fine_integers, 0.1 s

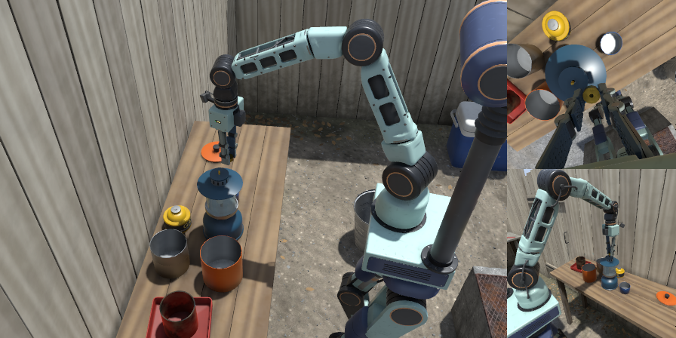R 534 -30 312, 0 0 -100, -17 -99 0, 26. Base. Camera 147 981 1236, 22 -71 -67, -96 -29 -1
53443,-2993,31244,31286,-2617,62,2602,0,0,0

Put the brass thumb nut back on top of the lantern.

54913,-640,31235,31372,-1209,69,1806,-4,-2,0
